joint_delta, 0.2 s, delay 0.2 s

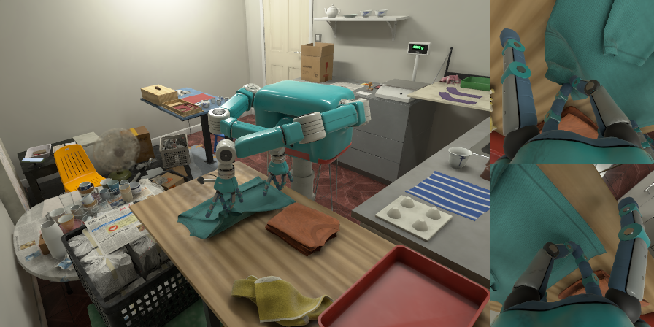R joints 89 8 -80 94 85 -83 23, 313 81 50, 0 -1 -100, 18 98 0, 0, tips 0 -1 122, 77 0 121, 0 6 125, -77 0 121. L joints 99 19 -96 48 -72 73 -48, 602 60 105, 12 -2 -99, -7 -100 1, 0, tips 0 4 125, 83 0 119, 0 -8 124, -75 0 122. Torso joints 471. Base. Camera 1218 755 760, -64 -61 -46, -66 75 -7

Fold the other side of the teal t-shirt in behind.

R496521501530499498508500t500500499i504500498m500494496r497500498 L511475506483497505484500t500468474i502500499m500541461r500500499 B500500500
